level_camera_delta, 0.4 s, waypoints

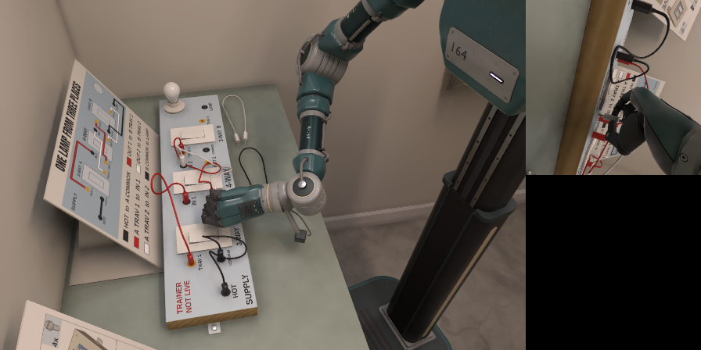R -108 721 602, -66 40 63, -71 -6 -70, 1, tips 18 35 106, 19 56 108, 7 45 63, -10 43 56, -22 42 51. Base. Camera 787, 1 72 69, 100 -1 0

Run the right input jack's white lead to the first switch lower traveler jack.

R498506502500500500499t502518489i503483489m500500500r500500500l500500501 B500500500
